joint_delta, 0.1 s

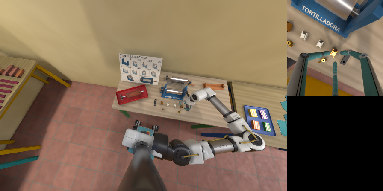R joints 106 70 -114 110 -90 78 -57, 444 -311 59, 0 0 -100, 11 -99 0, 41, tips 0 -27 199, 23 13 200, -23 14 199. Torso joints 320. Base. Camera 81 6 1019, 35 11 -93, 28 -96 -1

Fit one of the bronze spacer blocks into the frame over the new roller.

R483497495495489482506501t500500501i501500500m500500500 B500500500
